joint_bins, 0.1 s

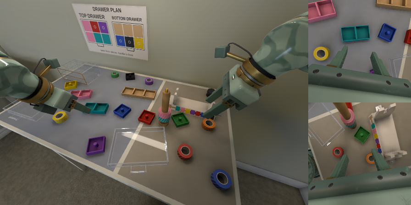R joints 108 47 -71 117 -112 101 -34, 511 -120 132, 10 38 -92, 96 -28 -1, 61. L joints 101 83 -71 137 -128 93 14, 487 311 88, 43 -11 -90, -23 -97 1, 61. Torso joints 138. Base. Head 8 45. Camera 247 12 389, 70 10 -70, 14 -99 0

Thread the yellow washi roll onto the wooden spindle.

128 128 128 128 128 128 128 141 124 139 128 123 129 123 127 140 128 128 128 128 128 128
